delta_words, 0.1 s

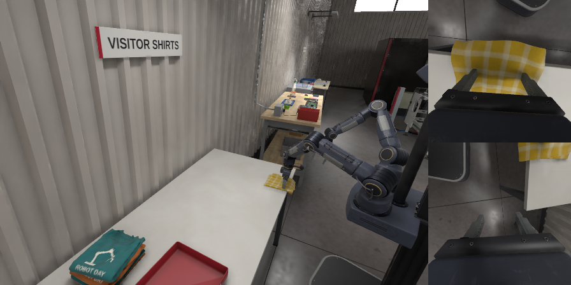R 793 748 1505, -15 99 8, -87 -17 47, 70. L 535 874 1383, 0 100 0, -43 0 -90, 100. Base. Camera 889, 2 39 92, 100 -4 0

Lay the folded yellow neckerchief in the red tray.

R right 0 L right 1 down 1 tipaway 0
